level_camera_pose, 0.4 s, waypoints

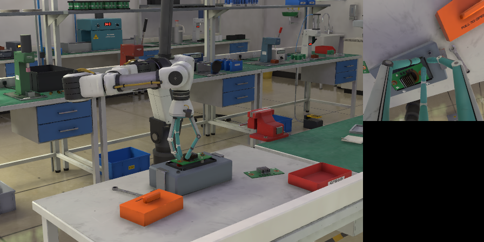R -3 536 1710, 1 100 0, -98 1 22, 20, tips 0 -17 199, 15 8 199, -14 9 199. Base. Camera 671, 0 23 97, 100 1 0
R499634678501600500402501522020t500500500i500500500m500500500 B500500500

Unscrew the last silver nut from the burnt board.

R507634691500600500462500592021
